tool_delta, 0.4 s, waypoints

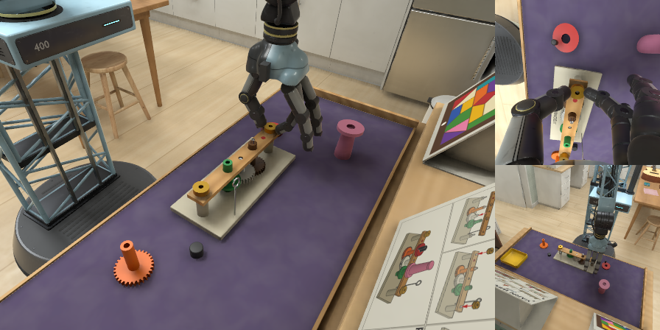R 66 376 577, 0 100 0, 89 0 -46, 21, tips 0 -24 175, 30 94 177, 0 21 177, -30 94 176. Camera 1277, 3 65 76, 100 -4 0

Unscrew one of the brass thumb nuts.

R500500500499500436486t500512496i500501500m500480492r500500500
